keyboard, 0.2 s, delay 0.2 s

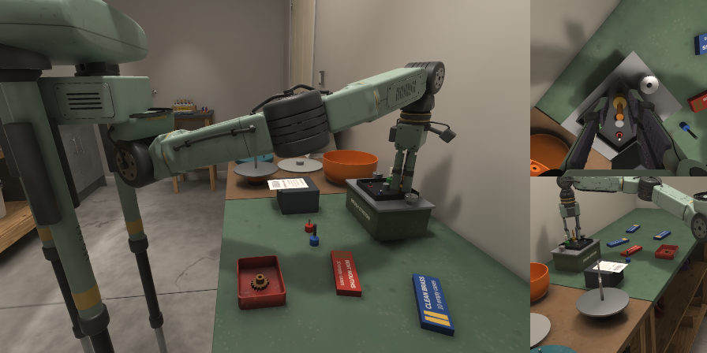R 346 253 635, 0 100 0, -63 0 -78, 31. Base. Camera 382, -1 35 94, 100 2 0

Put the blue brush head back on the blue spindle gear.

> r14 x1
